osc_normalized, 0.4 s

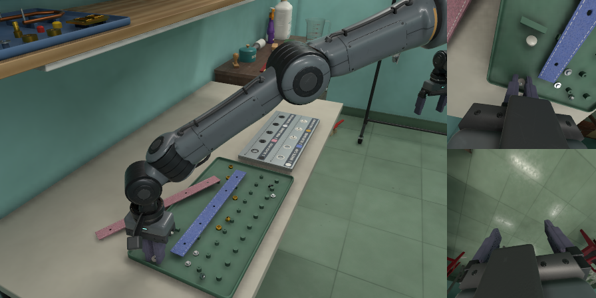R 527 -268 46, 0 0 -100, 0 -100 0, 94. L 50 872 20, 0 0 -100, -49 -87 0, 16. Base. Camera -502 835 627, 83 -19 -52, -23 -97 -1

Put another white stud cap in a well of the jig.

[0.000, 0.000, 0.000, 0.000, 0.000, 0.000, -1.00, 0.059, -0.063, 0.146, 0.000, -0.001, 0.041, 0.82, 0.000, 0.000, 0.000]
